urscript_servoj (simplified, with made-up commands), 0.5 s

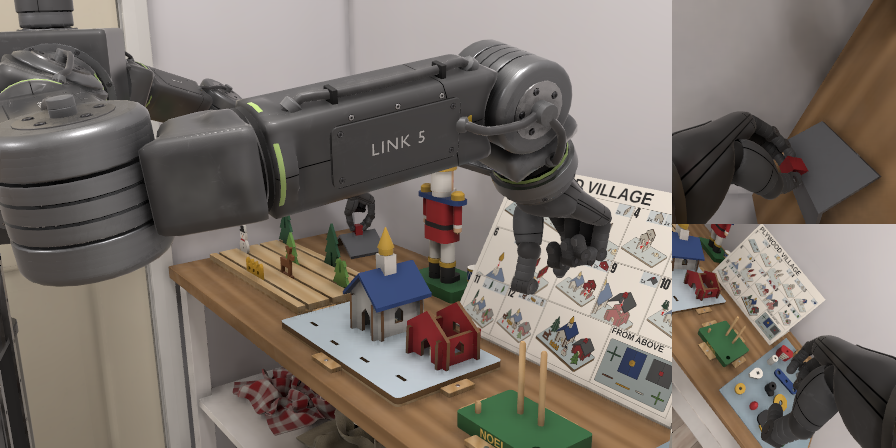R joints 64 82 -58 98 100 -62 -22, 501 -400 1047, 0 0 -100, 83 56 0, 24, tips 13 14 91, 14 65 91, 5 36 62, -9 34 55, -18 33 50. L joints 69 54 -107 34 102 -22 -9, 574 627 819, -5 25 -97, -98 -21 0, 14, tips 13 -25 104, 20 -52 105, 5 -51 106, -9 -34 53, -18 -33 48. Torso joints 745. Base. Camera 203 -954 1280, 19 94 -27, 98 -21 -4
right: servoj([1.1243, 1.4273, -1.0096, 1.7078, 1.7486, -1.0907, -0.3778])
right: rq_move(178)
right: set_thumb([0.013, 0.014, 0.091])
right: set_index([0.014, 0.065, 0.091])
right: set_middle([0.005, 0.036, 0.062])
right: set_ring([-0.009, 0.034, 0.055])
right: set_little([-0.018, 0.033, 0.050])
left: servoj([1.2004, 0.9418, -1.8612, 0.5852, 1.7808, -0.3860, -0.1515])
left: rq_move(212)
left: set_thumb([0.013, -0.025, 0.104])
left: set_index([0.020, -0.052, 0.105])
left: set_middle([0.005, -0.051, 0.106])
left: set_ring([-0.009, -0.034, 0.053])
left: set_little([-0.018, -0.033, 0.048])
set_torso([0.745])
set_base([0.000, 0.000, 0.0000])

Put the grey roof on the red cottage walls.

right: rq_move(177)
right: set_thumb([0.013, 0.013, 0.091])
right: set_middle([0.005, 0.037, 0.062])
right: set_little([-0.018, 0.033, 0.049])
left: servoj([1.3118, 1.0190, -1.9257, 0.7276, 1.6477, -0.4243, -0.0106])
left: rq_move(255)
left: set_thumb([0.014, -0.038, 0.101])
left: set_index([0.019, -0.046, 0.103])
left: set_middle([0.005, -0.044, 0.102])
left: set_ring([-0.009, -0.034, 0.050])
left: set_little([-0.017, -0.034, 0.045])
set_base([0.000, 0.000, -0.0003])
